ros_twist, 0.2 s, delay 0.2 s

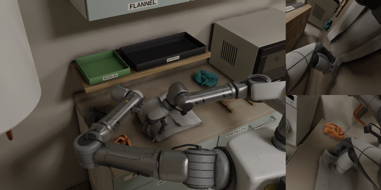R 534 242 16, 1 -2 -100, -3 100 -2, 29, tips 16 33 132, 24 77 135, 6 80 135, -11 82 132. L 723 304 29, 35 10 -93, -48 88 -8, 0, tips 18 -46 134, 25 -62 136, 7 -62 137, -11 -53 131. Base. Camera -419 521 996, 78 -18 -61, -23 -97 -1

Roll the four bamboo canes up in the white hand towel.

right_twist: {linear: {x: -0.003, y: -0.009, z: -0.003}, angular: {x: 0.00, y: 0.00, z: 0.00}}
right_gripper: {position: 0.051}
right_thumb: {thumb_x: -0.003, thumb_y: -0.024, thumb_z: -0.002}
right_index: {index_x: -0.001, index_y: 0.009, index_z: -0.003}
right_middle: {middle_x: 0.000, middle_y: 0.004, middle_z: -0.002}
right_ring: {ring_x: 0.000, ring_y: 0.001, ring_z: 0.000}
left_twist: {linear: {x: 0.000, y: 0.000, z: 0.000}, angular: {x: 0.00, y: 0.00, z: 0.00}}
left_gripper: {position: 0.000}
left_thumb: {thumb_x: 0.000, thumb_y: 0.000, thumb_z: 0.000}
left_index: {index_x: 0.000, index_y: 0.000, index_z: 0.000}
left_middle: {middle_x: 0.000, middle_y: 0.000, middle_z: 0.000}
left_ring: {ring_x: 0.000, ring_y: 0.000, ring_z: 0.000}
cmd_vel: {linear: {x: 0.000, y: 0.000}, angular: {z: 0.00}}
